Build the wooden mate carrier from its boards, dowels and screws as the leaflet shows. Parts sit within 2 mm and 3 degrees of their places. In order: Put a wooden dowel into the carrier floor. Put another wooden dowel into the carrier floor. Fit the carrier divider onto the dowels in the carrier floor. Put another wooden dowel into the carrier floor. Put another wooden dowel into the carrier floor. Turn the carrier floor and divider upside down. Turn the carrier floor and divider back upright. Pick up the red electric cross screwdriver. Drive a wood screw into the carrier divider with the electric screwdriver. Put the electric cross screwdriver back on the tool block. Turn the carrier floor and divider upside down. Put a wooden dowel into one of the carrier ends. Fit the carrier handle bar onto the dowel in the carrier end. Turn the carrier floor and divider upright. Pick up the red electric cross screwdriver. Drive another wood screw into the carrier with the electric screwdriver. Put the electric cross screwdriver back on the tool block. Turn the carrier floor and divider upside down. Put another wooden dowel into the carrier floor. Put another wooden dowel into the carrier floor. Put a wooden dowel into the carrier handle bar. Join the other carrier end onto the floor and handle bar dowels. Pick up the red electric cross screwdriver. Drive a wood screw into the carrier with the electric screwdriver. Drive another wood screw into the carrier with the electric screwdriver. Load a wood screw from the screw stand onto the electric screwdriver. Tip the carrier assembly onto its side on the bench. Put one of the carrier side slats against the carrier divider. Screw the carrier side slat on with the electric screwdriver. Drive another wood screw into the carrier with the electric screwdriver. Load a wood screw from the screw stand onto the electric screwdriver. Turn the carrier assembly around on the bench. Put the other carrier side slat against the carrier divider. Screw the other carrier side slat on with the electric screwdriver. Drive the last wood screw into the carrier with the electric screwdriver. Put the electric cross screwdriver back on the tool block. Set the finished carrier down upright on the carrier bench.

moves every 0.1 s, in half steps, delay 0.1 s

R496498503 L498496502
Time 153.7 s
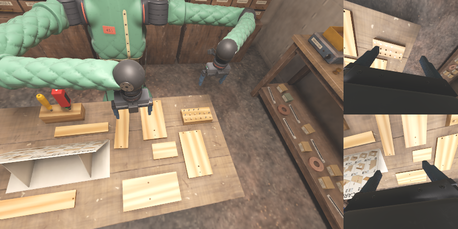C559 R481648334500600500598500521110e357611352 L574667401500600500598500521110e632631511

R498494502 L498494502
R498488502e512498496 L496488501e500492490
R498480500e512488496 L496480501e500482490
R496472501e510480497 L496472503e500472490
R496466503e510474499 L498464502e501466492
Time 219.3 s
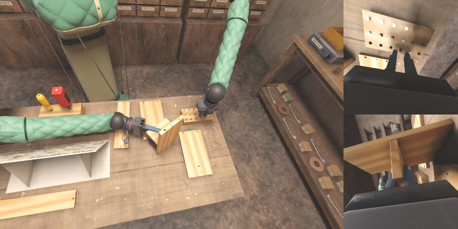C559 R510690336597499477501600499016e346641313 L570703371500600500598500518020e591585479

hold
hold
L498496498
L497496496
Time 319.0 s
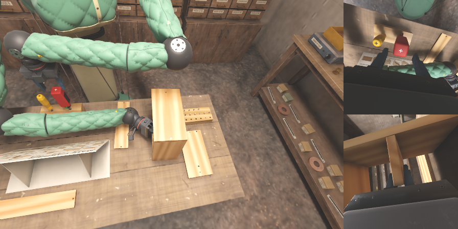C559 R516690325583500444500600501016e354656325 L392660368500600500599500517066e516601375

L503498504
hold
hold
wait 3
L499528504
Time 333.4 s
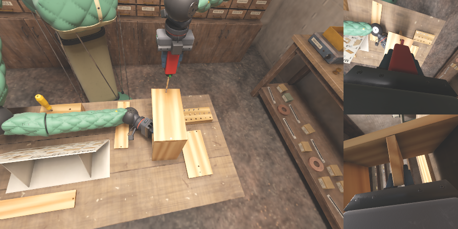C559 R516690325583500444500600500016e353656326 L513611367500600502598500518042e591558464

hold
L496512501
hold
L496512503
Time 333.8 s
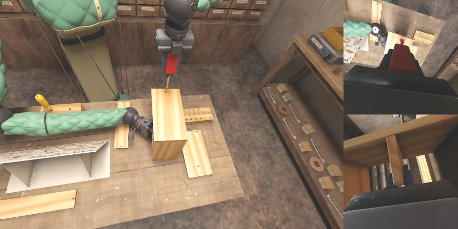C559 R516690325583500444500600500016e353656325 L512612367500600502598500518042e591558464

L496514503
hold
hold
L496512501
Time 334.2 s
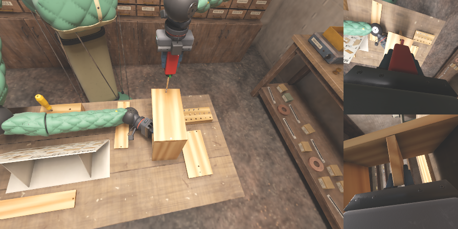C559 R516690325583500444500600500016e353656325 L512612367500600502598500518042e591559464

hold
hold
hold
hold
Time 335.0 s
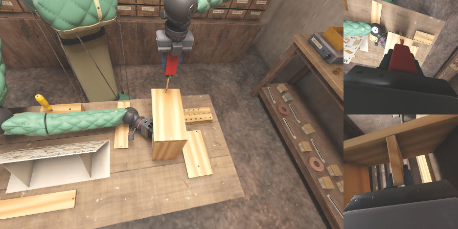C559 R516690325583500444500600500016e353656325 L513613367500600502598500519042e591559464

L496524501
L496528501
L496528501
L496530501500502500500
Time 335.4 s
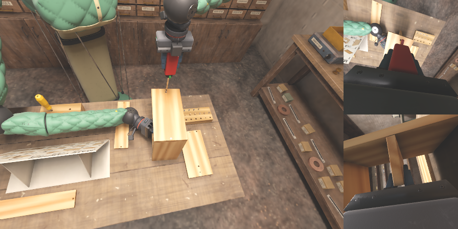C559 R516690325583500444500600500016e354656325 L512613367500600502598499519042e591559464

hold
hold
hold
L498528502
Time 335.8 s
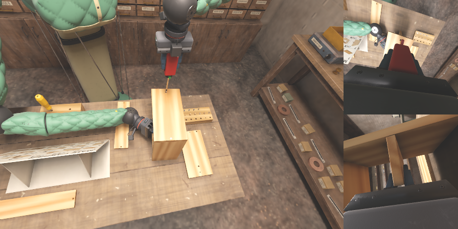C559 R516690325583500444500600500016e354656325 L512613367500600503598499519042e591559463

L498528502
L496528503
L496528503
L496528503
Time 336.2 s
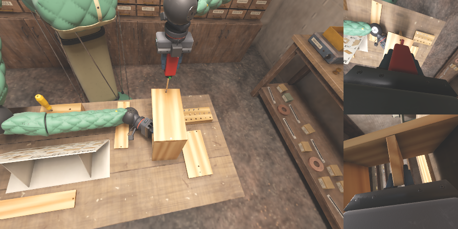C559 R516690325583500444500600500016e354656325 L512614367500600502598499519042e591560464

hold
L496528503
L496528503
L496528503
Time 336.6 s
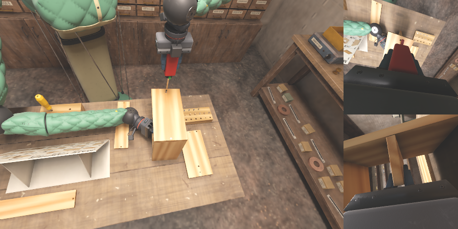C559 R516690325583500444500600500016e354656325 L512614367500600502598499519042e591560464

hold
L496528501
L496528501
L496528503
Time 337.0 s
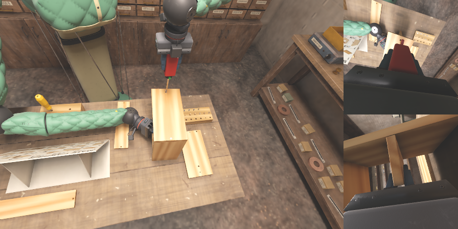C559 R516690325583500444500600500016e354656325 L512614367500600503598499519042e591560463

L496528503
L496528503
hold
L496528503
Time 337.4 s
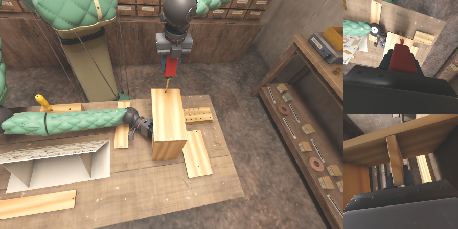C559 R516690325583500444500600500016e354656325 L512615367500600502598499519042e591560464

L496528503
L496528503
hold
L496528503
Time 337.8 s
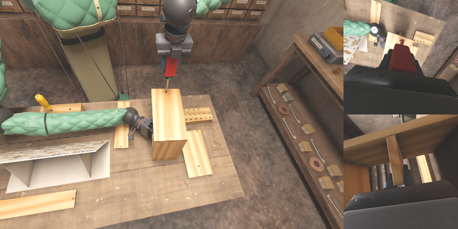C559 R516690325583500444500600500016e354656325 L512615367500600502598499519042e591560464

L496528503
L496528503
L496528503
L496528501
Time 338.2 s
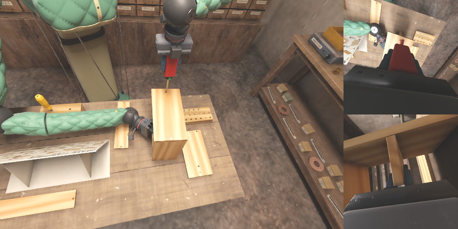C559 R516690325583500444500600500016e354656325 L512615367500600502598499519042e591561464

L496528501
L496528503
R498500500 L496528503
L496528503
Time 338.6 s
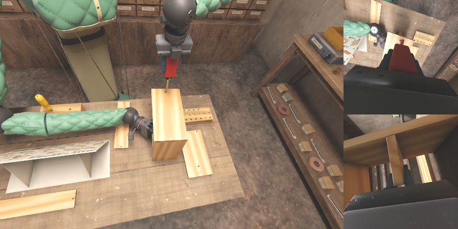C559 R516690325583500444500600500016e354656325 L512616367500600503598499519042e591561464

L496528503
L496530503
hold
hold
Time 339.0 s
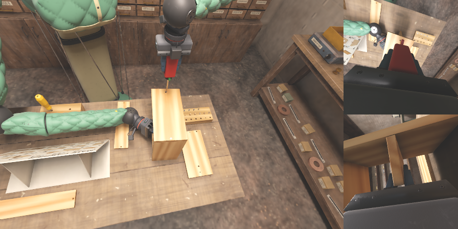C559 R516690325583500444500600500016e354656325 L512616367500600502598499520042e591561464

hold
L496530503
hold
L496530503
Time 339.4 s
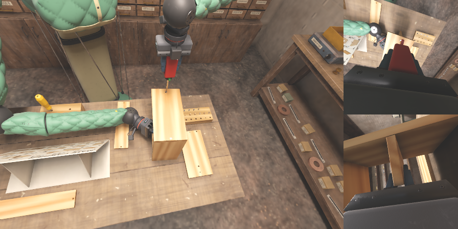C559 R516690325583500444500600500016e354656326 L512616367500600502598499520042e591561464

hold
hold
L496530503
hold
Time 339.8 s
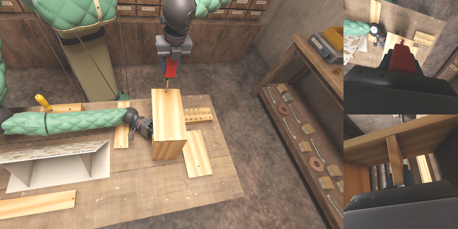C559 R516690325582500443500600500016e354656326 L512616367500600502598499520042e591561464

L496530503
hold
L496530503
hold
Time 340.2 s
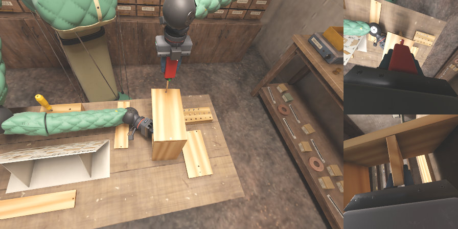C559 R516690325582500443500600500016e354656326 L512617367500600502598499520042e591561464

L496530503
hold
L496530503
hold
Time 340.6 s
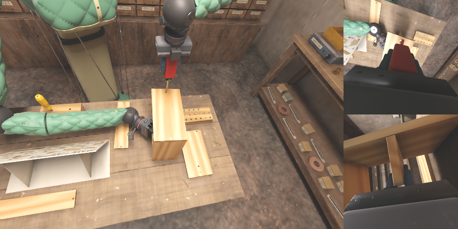C559 R516690325582500443500600500016e354656326 L512617367500600502598499520042e591562464

hold
L496496503
L494466503e499484496
Re506498501 L486444502e498472488
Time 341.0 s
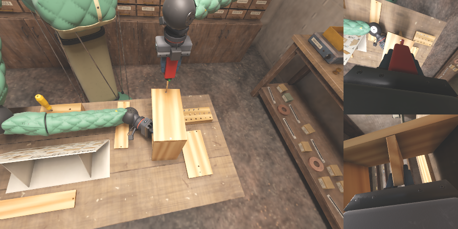C559 R516690325582500443500600500016e353656326 L512616367500600502598499518042e591561464

L468442503e494470477
L434466504
L403492502
L381514502
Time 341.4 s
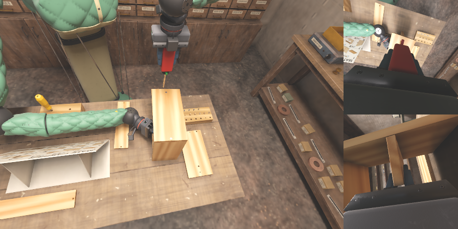C559 R516690325583500444500600500016e353656325 L504608367500600502598500518042e589556455

L371528501
L365538502
L367542504e448528384
L371544503e443532387
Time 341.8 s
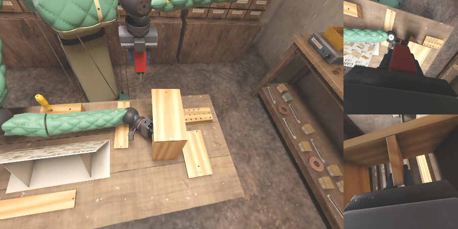C559 R516690325583500444500600500016e353656325 L478615367500600502598499518042e580561432

L373544503e437536390
L373546503e433540393
L373550505e426544396
L373550503e416546397
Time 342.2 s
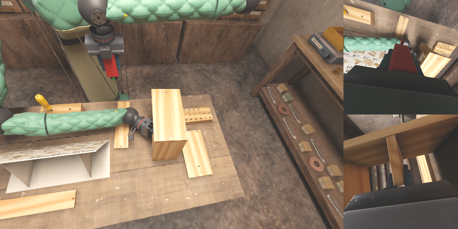C559 R516690325583500444500600500016e353656325 L452625367500600502598499518042e565568408

R496498503 L375550503
R496484503 L377552504
R499466504 L377554504498502500500
R501438506506498499500 L379556504
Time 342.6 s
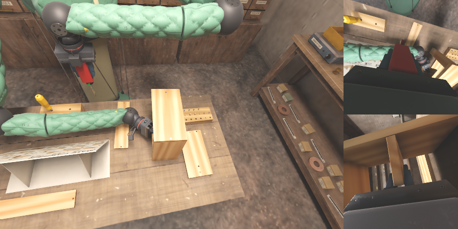C559 R516689325583501444499600501016e353655325 L426636367500600503598499518042e545577388

R502422512514496498500e498472476 L380560506
R501426518534494495500e494468473 L386564507
R502440524552492494500e490472475 L396568506
R502456526564490494500e487476478 L422568504
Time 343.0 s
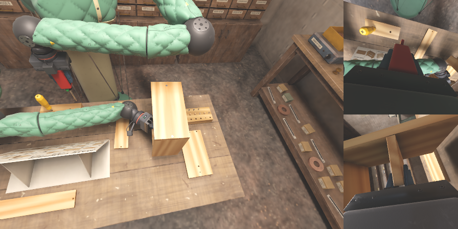C559 R516676327584510447500598518016e351650320 L402650368501600502599499517042e523589375

R502464528568490492500e487478480 L448564502
R501472530568492492500e487480484 L476552502500500502500
R500474528566496492500e488482488 L496534503
R501478530568496492500e488484490 L503516504
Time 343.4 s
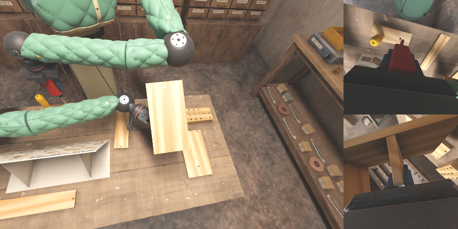C559 R516671332588530462501578563016e348645316 L392662368500600502599499517042e516596374

R501480530568498492500
R496482529565498490500
R496482527563500490500
R498486527564500492500
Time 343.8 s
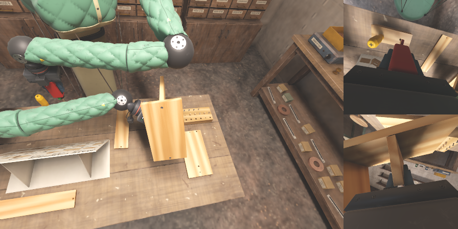C559 R516667338590540482503537593016e345644315 L392664368500600502599500517042e516597374

R500486528566502492500e491494497
R500488526566504492500
R498490527566504492500
R498490527564504492500
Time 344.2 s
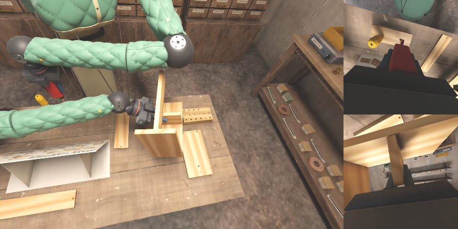C559 R515666344592540501505487599016e342644316 L392664368500600502599500517042e516597374

R498488527565504490500
R498490527565504490500
R498494525564506492500
R499496522564506492500
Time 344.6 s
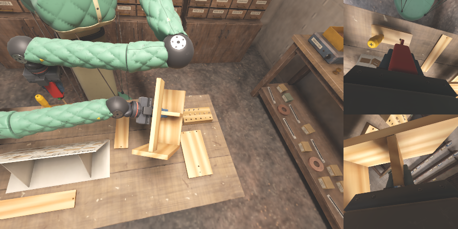C559 R515664349594530517505440580016e340647319 L392664368500600502599500517042e516597374

R500498524564506492500
R500500524564506492500
R500504524566506492500
R499512522563504490500
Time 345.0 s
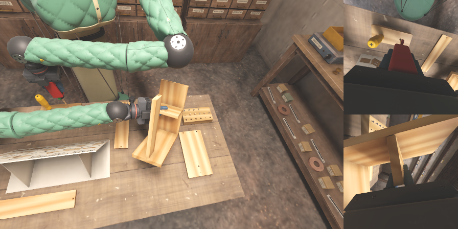C559 R515665353596516524505409542016e338649321 L392664368500600502599500517042e516597374

R499520520559504491500
R498534516544504495500e530458459
R498546516528502498500e530472473
R500548512e531480479
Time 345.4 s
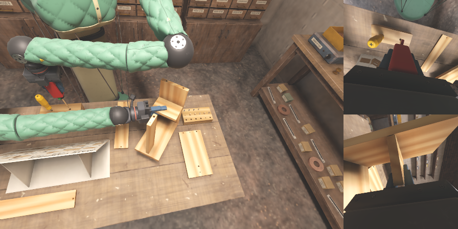C559 R515671356597501524501400503016e342644316 L392664368500600502599500517042e516597374

R501538506e528480482
R501530504498500500500e522488487
R501518504e519488489
Re515490490
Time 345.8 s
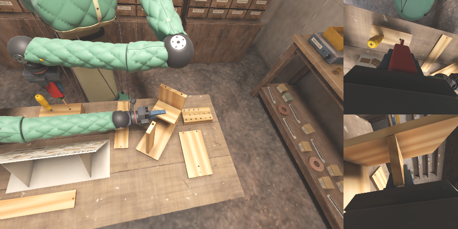C559 R515679357597500524500400500016e345643315 L392664368500600502599500517042e516597374

hold
R499498506
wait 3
R501498504 L501496504
L503496506
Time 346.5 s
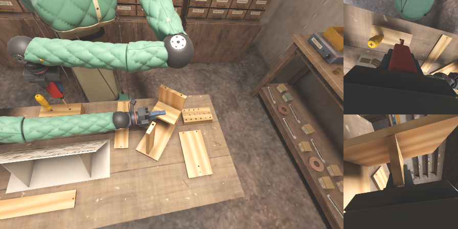C559 R515680357597500524500400500016e345643315 L392664368500600502599500517042e516597374

hold
hold
hold
hold
